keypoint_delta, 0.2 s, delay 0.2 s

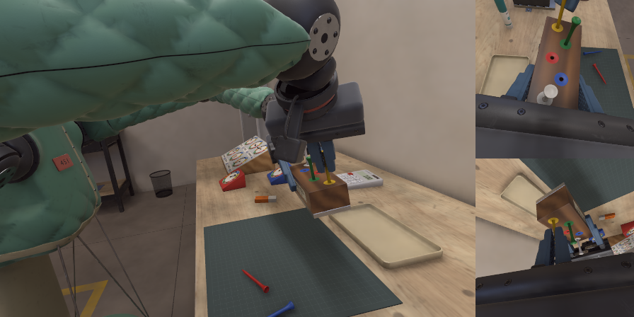R 118 123 378, 29 81 51, -93 12 34, 4. L 116 180 466, 10 58 -81, -99 12 -4, 60. Camera 1163, -3 25 97, 99 13 0

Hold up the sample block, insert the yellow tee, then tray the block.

R501510500496501502505500499 L500499501510497499490499499
